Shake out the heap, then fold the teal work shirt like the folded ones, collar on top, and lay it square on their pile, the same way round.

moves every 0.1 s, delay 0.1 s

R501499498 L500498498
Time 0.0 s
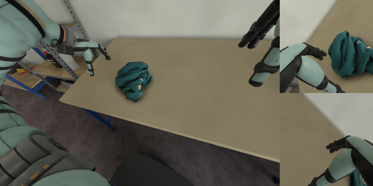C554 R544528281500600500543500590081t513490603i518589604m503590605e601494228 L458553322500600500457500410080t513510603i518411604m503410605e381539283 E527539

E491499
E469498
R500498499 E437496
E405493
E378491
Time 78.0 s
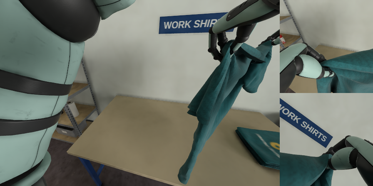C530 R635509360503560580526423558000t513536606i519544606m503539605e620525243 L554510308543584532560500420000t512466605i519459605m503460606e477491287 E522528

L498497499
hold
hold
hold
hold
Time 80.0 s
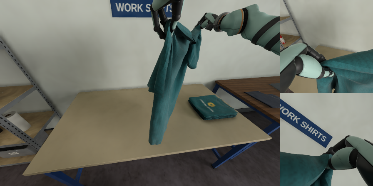C538 R567506403470560574500423563000t513536606i519544606m503539605e603522290 L516506323527584548587500451000t512466605i519459605m503460606e455488272 E498535

hold
hold
hold
hold
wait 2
R475530508 L474530508
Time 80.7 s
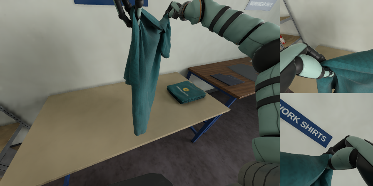C540 R537505412458560568490423562000t513536606i519544606m503539605e591521307 L499505324518584552594500466000t512466605i519459605m503460606e448487263 E488538

R454556517 L454557517
R461542515 L462542515
R488509504 L488508504
R525468486 L524467487
R549440474 L549441474
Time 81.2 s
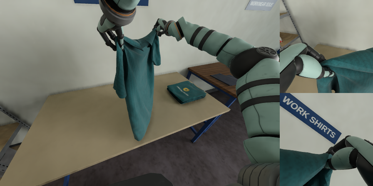C541 R524521417459561568489423563000t513536605i519544606m503539605e586528311 L487521329519584552594500466000t512466605i519459605m503460606e435493268 E488538

R539454476 L540455476
R511488490 L512489491
R472531512 L472530513
R446557526 L446556526
R456543521 L457542521
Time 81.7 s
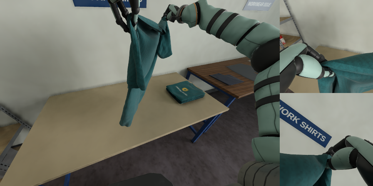C540 R532510414458560568490422562000t513536605i519544606m503539605e585522311 L494511326517583552594502467000t512466605i519459605m503460606e439489269 E488538

R488509506 L488509506
R529466484 L529466484
R554438469 L554439469
R543453473 L543454473
R511489491 L511489491
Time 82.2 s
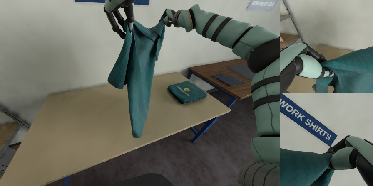C541 R534509412459560568490423562000t513536605i519544606m503539605e592520304 L497509324518584551594500467000t512466605i519459605m503460606e447487262 E488538

R469532515 L469531517
R442558528 L443557530
R455544522 L456542522
R489510506 L489508505
R531465483 L531466482
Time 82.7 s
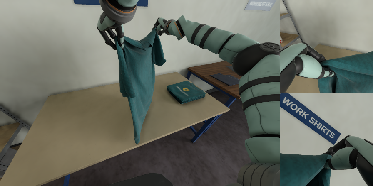C541 R523522417459561568489423563000t513536605i519544606m503539605e585526311 L486522329519583552594500466000t512466605i519459605m503460606e434494269 E488538

R556437468 L555439468
R543453473 L543454474
R513484489 L515485491
hold
L485502511
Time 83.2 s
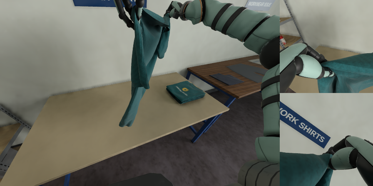C540 R537504412458559569491422562000t513536605i519544606m503539605e587517308 L500505323517584552594502466000t512466605i519460605m503460606e445487266 E488538

hold
hold
hold
hold
hold
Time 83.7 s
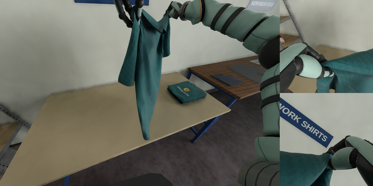C541 R537505412459561568490423563000t513536605i519544606m503539605e592517304 L500506323518584551594500466000t512466605i519459605m503460606e449487262 E488538

hold
hold
hold
hold
hold
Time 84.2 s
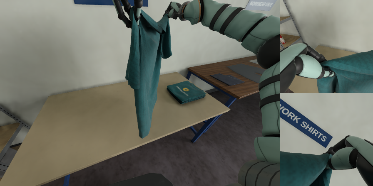C541 R536505412458561568490423563000t513536605i519544606m503539605e590517305 L499506324518584552594500466000t512466605i519460605m503460606e448487263 E488538

hold
hold
hold
hold
hold
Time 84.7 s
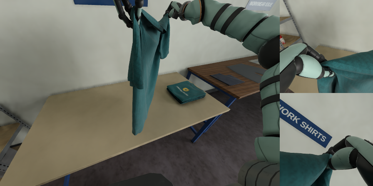C540 R536505412458560568490422562000t513536605i519544606m503539605e590517305 L499505324518584552594501466000t512466605i519460605m503460606e448487264 E488538

hold
hold
hold
hold
hold
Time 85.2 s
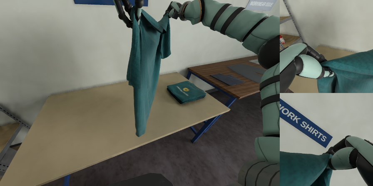C540 R537505412458560568490423562000t513536605i519544606m503539605e590517305 L499505324518584552594501466000t512466605i519460605m503460606e448487263 E488538

hold
hold
hold
hold
hold
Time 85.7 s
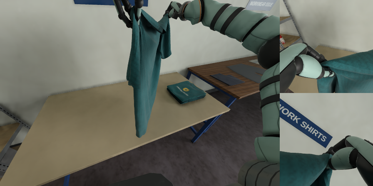C540 R536505412458560568490423562000t513536605i519544606m503539605e590517305 L499505324518584552594500466000t512466605i519459605m503460606e448487263 E488538

hold
hold
hold
hold
hold
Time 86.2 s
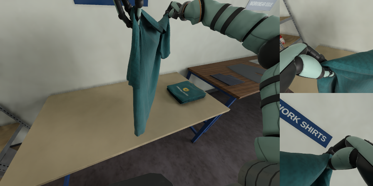C540 R536505412458560568490423562000t513536605i519544606m503539605e590517305 L499505324518584552594501466000t512466605i519459605m503460606e448487263 E488538

hold
hold
hold
hold
hold
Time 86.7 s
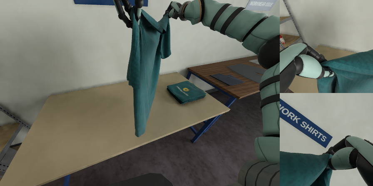C540 R536505412458560568490423562000t513536605i519544606m503539605e590517305 L499505324518584552594501466000t512466605i519459605m503460606e448487263 E488538

hold
hold
hold
hold
hold
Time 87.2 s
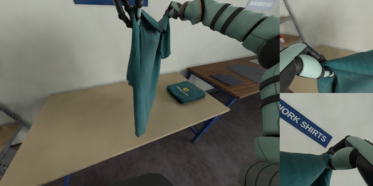C540 R536505412458560568490423562000t513536605i519544606m503539605e590517305 L499505324518584552594501466000t512466605i519459605m503460606e448487263 E488538

hold
hold
hold
B500498501
B499494505
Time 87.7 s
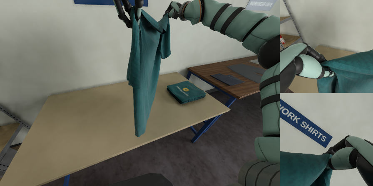C540 R536505412458560568490423562000t513536605i519544606m503539605e590517305 L499505324518584552594501466000t512466605i519459605m503460606e448487263 E488538

B499487510
B498480515
B497473520
B497467525
B497461529
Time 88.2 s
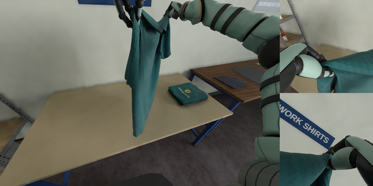C540 R537505412459560568490423562000t513536605i519544606m503539605e590517304 L500505324518584552594500466000t512466605i519459605m503460606e448487264 E488538

B496455534
B496450538
B496446541
B496442544
B496439546
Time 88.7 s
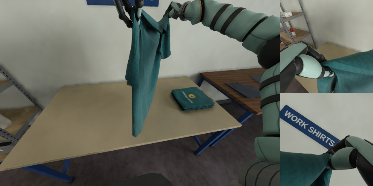C540 R537505412458560568490423562000t513536605i519544606m503539605e589517304 L499505324518584552594500466000t512466605i519459605m503460606e446487265 E488538

R501499499 B495436548
B495434550
B496432551
B496432551
Li495524485 B495432551
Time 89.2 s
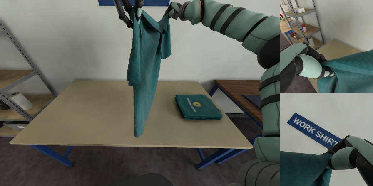C540 R537505412458560568490422562000t513536605i519544606m503539605e588517304 L499505324518584552594501466000t512466605i519460605m503461606e445487265 E488538

B495433551
B496435550
B496437548
B496440545
B496444542
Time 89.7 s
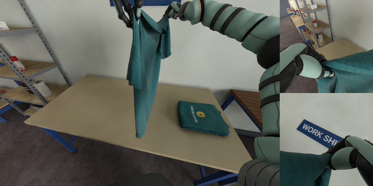C540 R536505412458560568490423562000t513536605i519544606m503539605e587517304 L499505324518584552594501466000t512465605i519459605m503461606e445487265 E488538

B496448539
Li495525485 B496453536
B497458532
B497464527
B497470522
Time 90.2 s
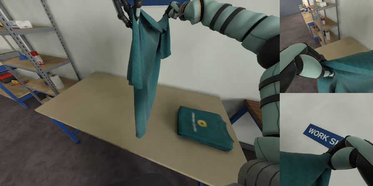C540 R536505412458560568490423562000t513536605i519544606m503539606e587517304 L499505324518584552594501466000t512465605i519459605m503461606e445487264 E488538

B498477517
B498484513
B499491508
hold
hold
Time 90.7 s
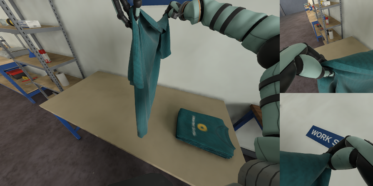C540 R536505412458560568490423562000t513536605i519544606m503539606e588517305 L499505324518584552594501466000t512465605i519459605m503461606e446487263 E488538

hold
hold
hold
hold
hold
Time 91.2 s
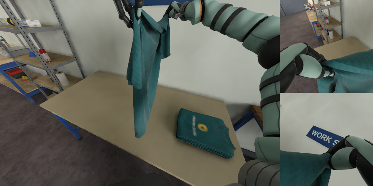C540 R537505412458560568490423562000t513536605i519544606m503539606e590517305 L500505324518584552594501466000t512465605i519459605m503461606e448487263 E488538

hold
hold
hold
hold
hold
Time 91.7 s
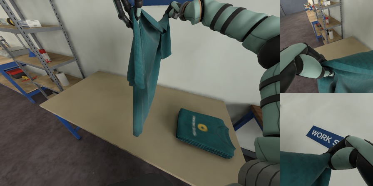C540 R536505412458560568490423562000t513536605i519544606m503539606e590517305 L499505324518584552594500466000t512465605i519459605m503460606e448487263 E488538

hold
hold
hold
hold
hold
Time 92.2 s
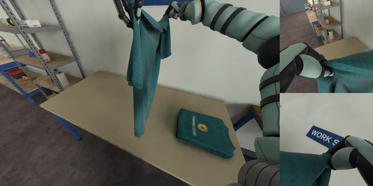C540 R537505412458560568490423562000t513536605i519544606m503539606e590517305 L499505324518584552594501466000t512465605i519459605m503460606e448487263 E488538

L499499498
hold
hold
hold
hold
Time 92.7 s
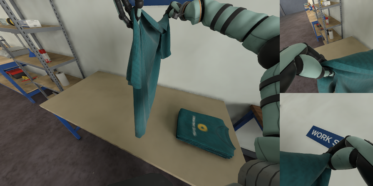C540 R537505412458560568490423562000t513536605i519544606m503539606e590517305 L499506324518584552594501466000t512465605i519459605m503460606e448487264 E488538

hold
hold
hold
hold
hold
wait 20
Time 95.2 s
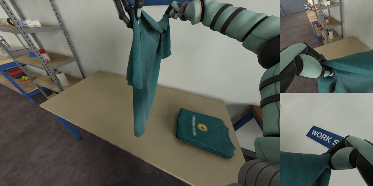C540 R537505412458560568490423562000t513536605i519544606m503539606e590517305 L499506324518584552594501466000t512464605i519458605m503460606e448487264 E488538

hold
hold
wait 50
R499503498 L498502499500500501500
R499508499500500499500 L498507500499500501500
R499512501500500498500 L498512502498500502500
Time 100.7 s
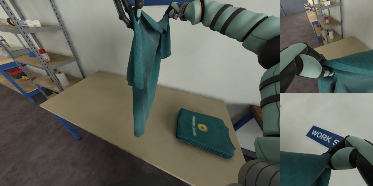C540 R537506412458560568490423562000t513536605i519544606m503539606e590517305 L499506324517584552594501466000t512464605i519458606m503461606e448487264 E488538

R499516503500499498500 L497516503498499503500
R498520503499499497500 L496519504497499503500
R497522503499500497500 L495522504497499504500
R494522502500500497500 L493522504497499504500
R493522502500499497500 L491521503497499504500
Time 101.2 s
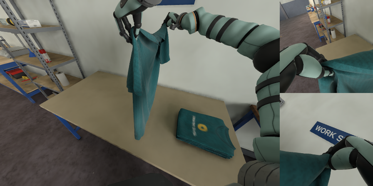C540 R536516415461563567486424563000t513536605i519544606m503539606e591521307 L498517326512587548594505467000t512464605i519458606m503461606e448490267 E488538

R492521502499499498500 L490521503498499504500
R491521502499500498500 L490521504498500505500
R489520503499500498500 L489520505498500505500
R487520504499499498500 L488519505498499504500
R487520504500499498500 L486519505498499504500
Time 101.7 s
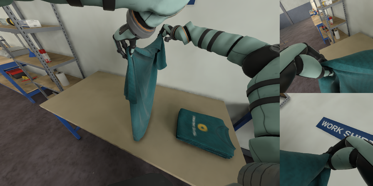C540 R532529417463566566482425564000t513536605i519544606m503539606e589527310 L493529330504590544594512468000t512464605i519458606m503461606e446494272 E488538

R486518504500500498500 L486518505498500505500
R484517505500500498500 L485518505498500505500
R483517505500499498500 L485517505498499504500
R483516505499499498500 L484516505498499504500
R482515505499500498500 L484515505498500504500
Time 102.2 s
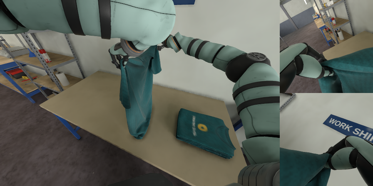C541 R525540421464567565479427565000t513536605i519544606m503539606e583533314 L485540333496591541593518468000t512464605i519458606m503461606e442499276 E488538

R482512504500500498500 L484514504499500504500
R484510503 L485511503499499504500
R488508502500500499500 L489508502
R491505501 L492505501499500502500
R495501499
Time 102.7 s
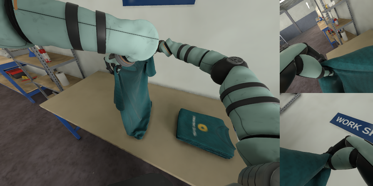C541 R517548424466569564476428565000t513536605i519544606m503539606e575537318 L478548336489592538592524469000t512464605i519458606m503461606e438503279 E488538

L498499498
hold
hold
hold
hold
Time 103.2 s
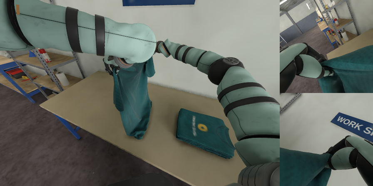C541 R516549425466569564476428565000t513536605i519544606m503539606e573538318 L477549337488592538592525468000t512464605i519458606m503461606e438503280 E488538

B501501500
B505507500
B512518499
R494499499500500499500 B521529499
B527538499
